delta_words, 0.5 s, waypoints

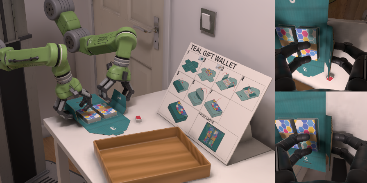R -232 714 1417, 21 96 17, -82 27 -50, 44, tips 18 -30 131, 18 30 130, -18 29 131, -18 -30 131. L -101 713 1511, -21 96 -16, 82 27 51, 43, tips 18 29 131, 18 -30 131, -18 -30 130, -18 29 131. Base. Camera 747, 0 41 91, 100 1 0

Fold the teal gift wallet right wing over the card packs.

R right 44 up 15 near 26 tipaway 1 ccw 1 tipleft 9 close 1t500500500i500499500m500500499r500500500 L left 43 up 14 away 25 tipnear 1 ccw 1 tipright 9 open 1t500500499i500500500m500501501r500500499 B500500500
